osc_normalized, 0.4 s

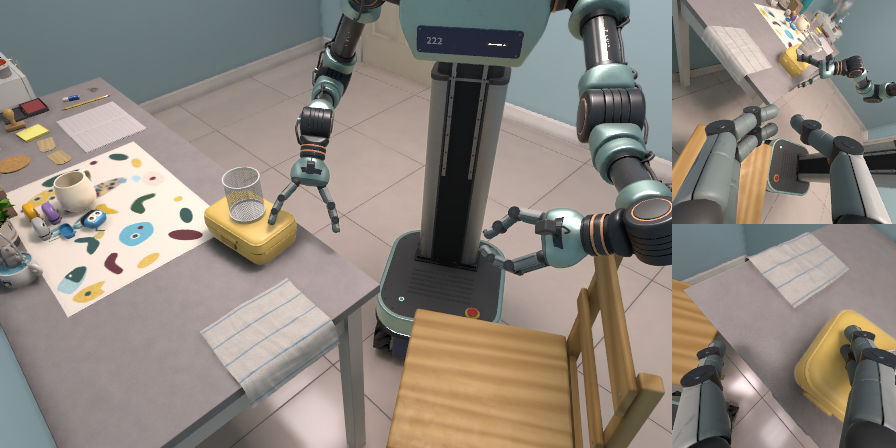R 471 -293 78, 71 6 -70, 29 -93 22, 126, tips 0 -75 146, 12 74 147, -12 73 147. L 623 114 246, -22 -84 -49, -83 -11 55, 13, tips 0 16 146, 12 -14 146, -12 -14 146. Camera 1264 85 814, -71 -27 -65, -31 95 -5

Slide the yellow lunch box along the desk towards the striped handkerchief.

[-0.010, 0.384, -0.001, 0.005, -0.001, 0.302, -0.85, 0.000, 0.000, 0.000, 0.000, 0.000, 0.000, 0.000, 0.000, 0.000, -0.001, 0.003, 0.000, 0.000, 0.000, 0.000, 0.79, 0.000, 0.000, 0.000, 0.000, 0.000, 0.000, 0.000, 0.000, 0.000]
